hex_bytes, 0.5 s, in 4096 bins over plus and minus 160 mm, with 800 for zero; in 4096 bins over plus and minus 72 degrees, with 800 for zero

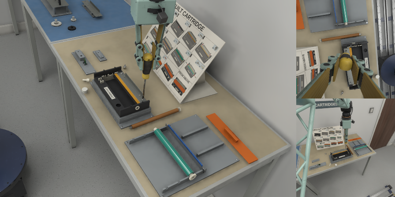R 47 593 862, 0 100 0, -97 0 -25, 30. Base. Camera 818, 6 66 75, 100 -8 0

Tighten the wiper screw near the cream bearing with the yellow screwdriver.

7E57FA8068057FF321E10800800800
